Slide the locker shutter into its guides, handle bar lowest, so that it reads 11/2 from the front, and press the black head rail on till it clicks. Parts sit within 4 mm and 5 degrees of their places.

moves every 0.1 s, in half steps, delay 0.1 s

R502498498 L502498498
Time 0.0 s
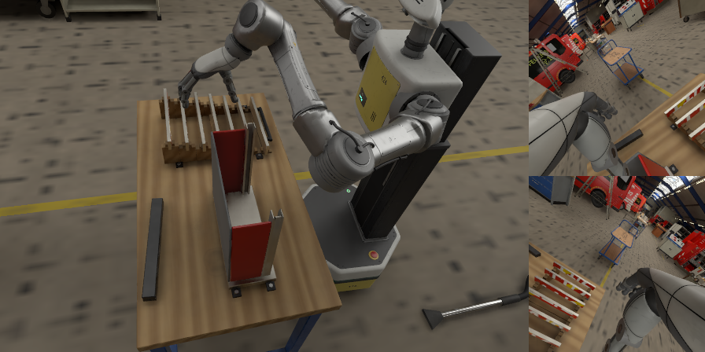C549 R489625555500600500401500484104t509490633i525612635m507613635r489613631e548625620 L479638431500600500599500516104t509510633i525388635m506387635r489387631e553624369

R502504498 L502504498
R504518499e496520497 L502518498e498522502
R504532499e496538497 L504536499e498540502
R502544498e496546497 L502546498e498548502
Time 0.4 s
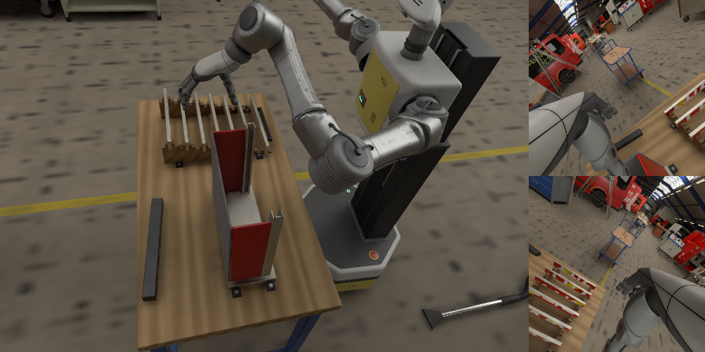C549 R489628555500600500401500484104t509490633i525612635m507613635r489613631e549627620 L479641431500600500599500516104t509510633i525388635m506387635r489387631e553626369

R500544498e496546499 L502544498e498546502
R502536498e496540497 L502536498e498540502
R504522499e493532495 L504522499e497532504
Le497516504
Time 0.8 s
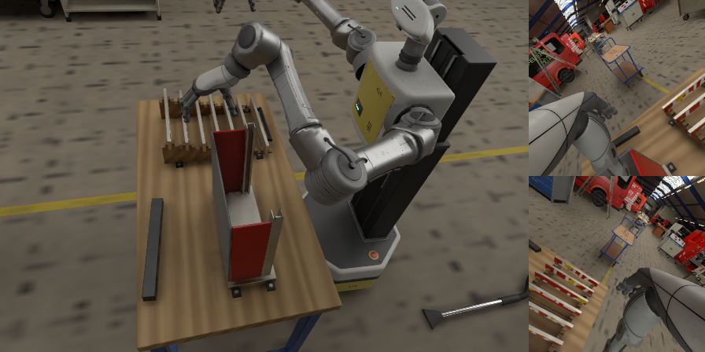C549 R489637555500600500401500484104t509490633i525612635m507613635r489613631e549636620 L479651431500600500599500516104t509510633i525388635m506387635r489387631e553636369

hold
hold
hold
R502500498
R505506495t500502501i500498501m500497500r500497500 L505500493
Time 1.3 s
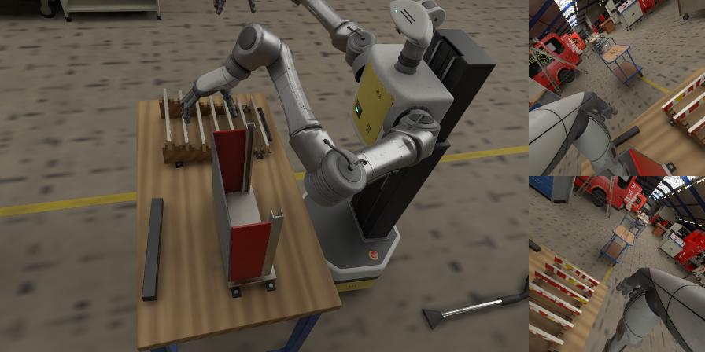C549 R489638555500600500401500484104t509490633i525612635m507613635r489613631e548638620 L479651431500600500599500516104t509510633i525388635m506387635r489387631e553637369

R510520485498500500500t501506501i500494501m500494500r500494500 L515498480
R518536475496498499500t501509500i500491500m500491500r500491500 L531494460
R526552466494498499500t502510500i500492499m500490500r500490500 L547492434
R529562460494498499500t502510500m500489500r500489500 L555492418
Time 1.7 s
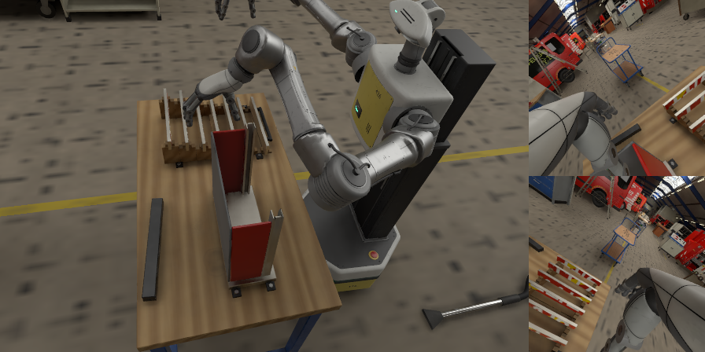C549 R490643553501600498401500484094t510496634i525605637m506607635r489607631e549640621 L482651427500600500599500516104t509510633i525388635m506387635r489387631e556638365

R529566458492496499500t502510500i500495499m500489500r500489500 L558490412
R527568458492496499500t502511500i500493500m500489500r500489500 L560490414
R527568460492498499500t502511500i500490500m500489500r500489500 L560490416
R529568460492498497500t502511500i500489500m500489500r500489500 L558490414e589492451
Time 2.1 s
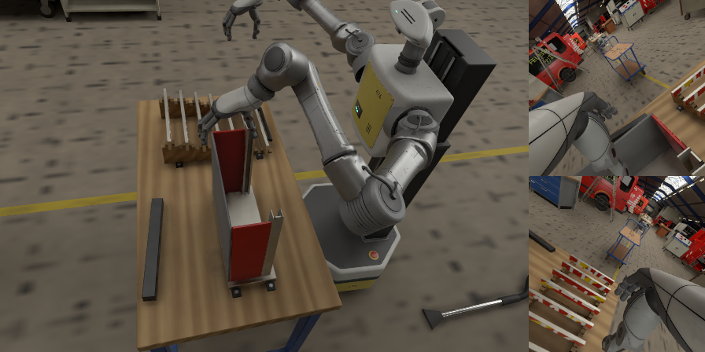C549 R496657544501600493402500481070t512509634i525597635m506593635r489593631e550646623 L495649409500600500599500516104t509510633i525388635m506387635r489387631e572638352

R529566458492496497500t502510500i500489500m500489500r500489500 L558490414
R529566458492496499500t501509500i500489500m500489500r500489500 L560490416
R527568460492496499500t501509500i500489500m500489500r500489500 L560490416
R526568462492498499500t501508500i500489500m500495500r500495500 L560490416
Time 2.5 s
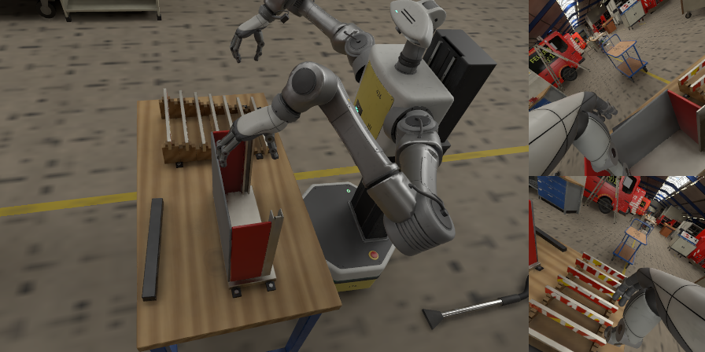C549 R503674533503599487402500479041t514522634i525582635m506578635r489578631e549655623 L509647388500600500599500516104t509510633i525388635m506387635r489387631e599636340

R527568460492498499500t500502500i500495500m500496500r500496500 L560490416
R529568460494496499500t500502500i500495500r500499500 L560490414
R529568460494496497500i500499500 L560490414
R529566460492498499500t501511498i500494499m500496499 L558490416
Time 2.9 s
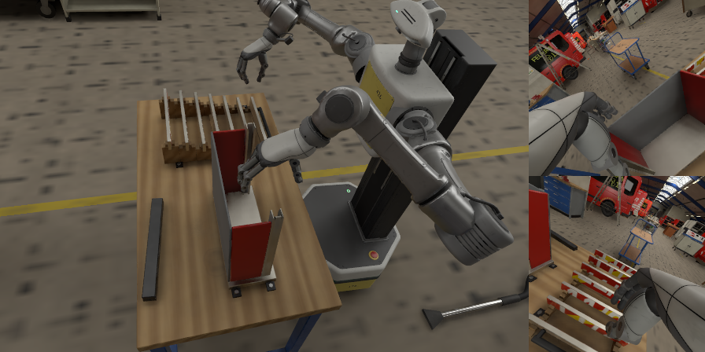C549 R508688525504598483403500477030t515527634i525574635m506572635r489573631e548662622 L520645371500600500599500516104t509510633i525388635m506387635r489387631e617632338

R526568462492498499500t500501500i500499500m500499500 L557488418
R526568466492496499500t500504499i500497499m500499499 L559488418
R522568475494498499500t499496501i500502500m500502500 L559490418
R516566488496498499500 L560490416e567476527
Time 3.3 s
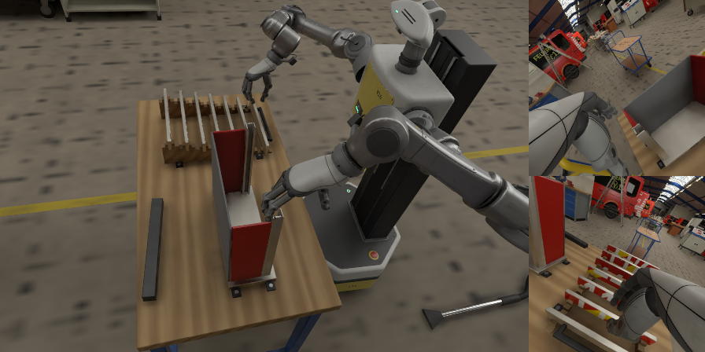C549 R514703516506597477403500475022t516532633i525570635m506570635r489573631e545672619 L533643353500600500599500516104t509510633i525388635m506387635r489387631e640624342

R505560505i500502501 L558490416e553484522
R501552516498500500500 L552490425e540488518
R499542520 L541492446e524492512
R497530518 L527494468
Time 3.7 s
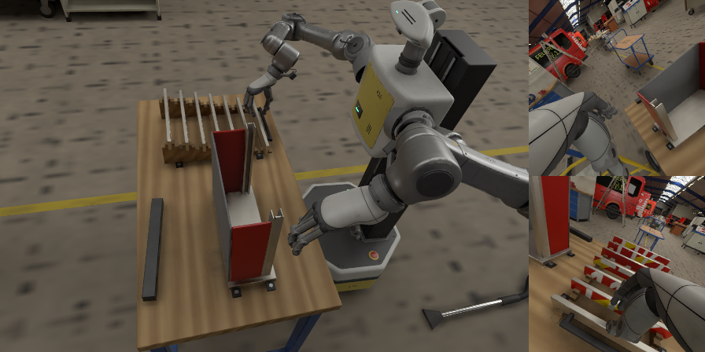C549 R515717516507597475403500474026t515530634i525572635m506572635r489573631e549680621 L545642335500600501599500516104t509510633i525388635m506387635r489387631e653619347

R498514510 L512496488
hold
R502500502
hold
